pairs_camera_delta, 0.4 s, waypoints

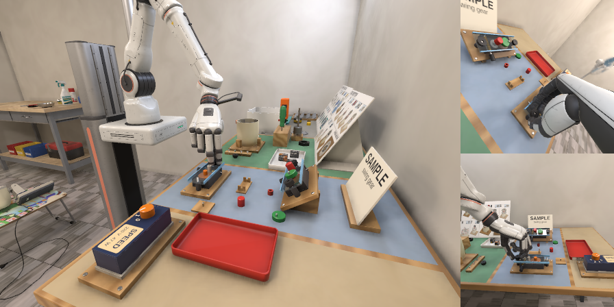R -52 18 756, 2 94 34, -2 34 -94, 18, tips 21 45 177, 34 83 179, 9 86 178, -14 57 93, -31 55 85. Base. Camera 340, -3 -94 -34

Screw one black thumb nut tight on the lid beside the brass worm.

position x=+0 y=+0 z=+1 rotation rx=+0.1 ry=+0.0 rz=-0.1 grip=-18 thumb thumb_x=+2 thumb_y=+25 thumb_z=-8 index index_x=-2 index_y=-13 index_z=-5 middle middle_x=-1 middle_y=-12 middle_z=-5 ring ring_x=+0 ring_y=+0 ring_z=-3 little little_x=+1 little_y=+1 little_z=-3 | base forward=+0 left=+0 turn_left=+0.0
